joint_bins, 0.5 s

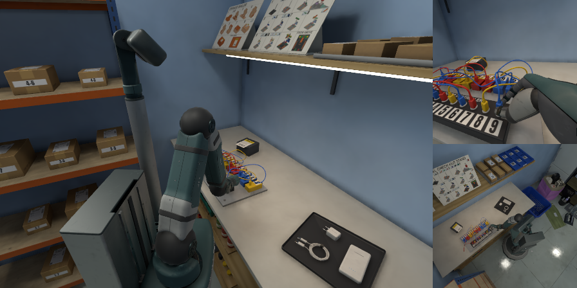R joints -71 24 139 -42 58, 190 493 67, -31 65 -69, 88 48 5, 0, tips 18 38 124, 17 60 125, 6 45 63. Torso joints 594. Base. Camera 219 -406 742, -8 89 -45, 100 7 -3

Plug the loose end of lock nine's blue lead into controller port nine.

127 130 125 127 128 0 127 128 127 128 128 128 128 128 128 128 128 128 128
